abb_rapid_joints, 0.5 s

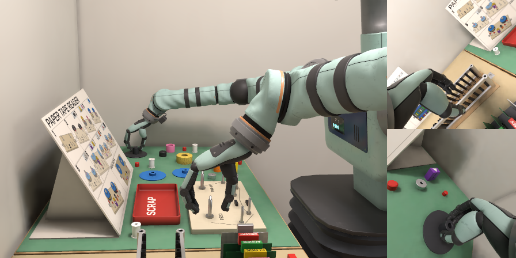R joints 51 68 -40 54 99 -53 3, 619 -533 24, 0 0 -100, 100 0 0, 20, tips 13 23 104, 18 55 105, 3 54 106. L joints 108 93 -98 138 81 -72 99, 449 250 175, 0 0 -100, -100 0 0, 35, tips 12 -16 105, 18 -63 105, 4 -63 105. Torso joints 205. Base. Camera 530 802 438, -9 -97 -25, -100 8 3
T_ROB_R: MoveAbsJ [51.0,67.6,-39.8,53.7,99.0,-52.6,3.5], vmax, fine, tool0;
T_ROB_R: g_MoveTo 19.5;
T_ROB_R: Set_thumb [12.6,22.7,104.2];
T_ROB_R: Set_index [17.7,55.4,105.3];
T_ROB_R: Set_middle [3.5,54.1,105.6];
T_ROB_L: MoveAbsJ [107.9,92.9,-97.9,137.5,80.8,-71.5,98.6], vmax, fine, tool0;
T_ROB_L: g_MoveTo 35.2;
T_ROB_L: Set_thumb [12.2,-15.5,105.1];
T_ROB_L: Set_index [17.7,-63.1,105.4];
T_ROB_L: Set_middle [3.5,-63.5,105.3];
Set_torso [204.7];
Set_base [0.0,0.0,0.0];

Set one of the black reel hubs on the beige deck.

T_ROB_R: MoveAbsJ [51.2,70.0,-39.7,57.4,99.3,-54.6,6.4], vmax, fine, tool0;
T_ROB_R: g_MoveTo 1.4;
T_ROB_R: Set_thumb [13.5,32.3,101.8];
T_ROB_R: Set_index [17.8,48.1,103.7];
T_ROB_R: Set_middle [3.4,49.0,104.2];
T_ROB_L: MoveAbsJ [107.9,93.0,-97.9,137.6,80.8,-71.5,98.6], vmax, fine, tool0;
T_ROB_L: g_MoveTo 35.0;
T_ROB_L: Set_thumb [12.3,-15.2,105.1];
T_ROB_L: Set_index [17.7,-62.7,105.6];
T_ROB_L: Set_middle [3.5,-63.7,105.3];
Set_base [0.2,0.0,0.0];
